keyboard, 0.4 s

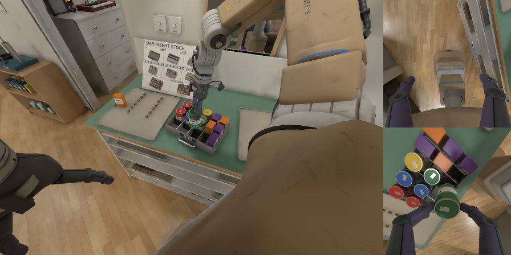R 16 424 464, -14 99 -2, 10 0 -99, 47, tips 0 -32 146, 0 31 146. L -218 299 69, 0 100 0, 64 0 77, 126, tips 0 75 146, 0 -74 147. Base. Head -50 48. Camera 609, 0 75 67, 100 0 0

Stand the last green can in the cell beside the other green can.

R> a1 f18 e1 x14
